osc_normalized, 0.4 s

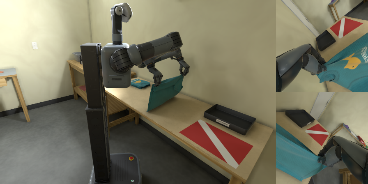R 345 91 1059, 0 0 -100, 63 -78 1, 0, tips 16 35 124, 24 50 125, 6 51 126, -13 48 121. L 650 334 1063, 0 0 -100, -63 78 0, 0, tips 16 -34 125, 24 -51 125, 6 -50 126, -13 -48 121. Base. Camera 91 -953 1448, 9 91 -40, 100 -9 2

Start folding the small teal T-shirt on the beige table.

[0.001, 0.003, 0.022, 0.000, 0.000, 0.000, 1.00, 0.000, 0.000, 0.000, 0.000, 0.000, 0.000, 0.000, 0.000, 0.000, 0.000, 0.000, 0.000, 0.001, 0.001, 0.018, 0.000, 0.000, 0.000, 1.00, 0.000, 0.000, 0.000, 0.000, 0.000, 0.000, 0.000, 0.000, 0.000, 0.000, 0.000, 0.000, 0.000, 0.000, 0.000]
